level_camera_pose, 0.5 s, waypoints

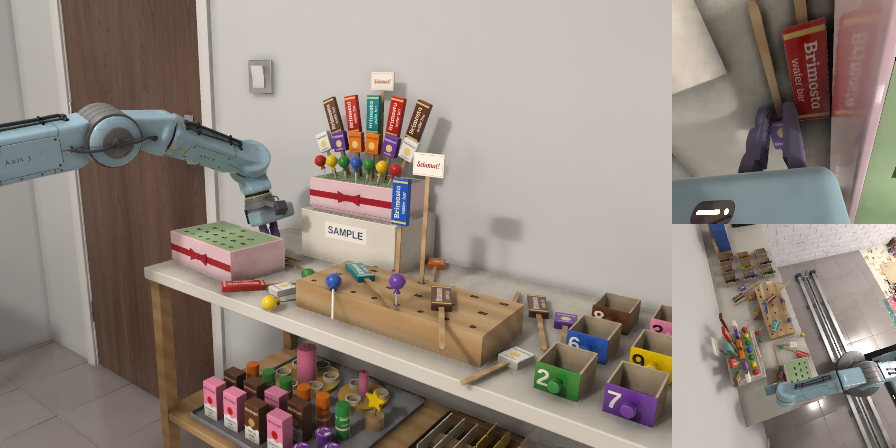R -144 368 1241, 24 96 -13, -66 7 -74, 14. Base. Camera 391, 0 25 97, 100 -1 0
R464592560524596487434507426014 B500500500

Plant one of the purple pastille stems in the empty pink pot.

R465594560524596487434507426014
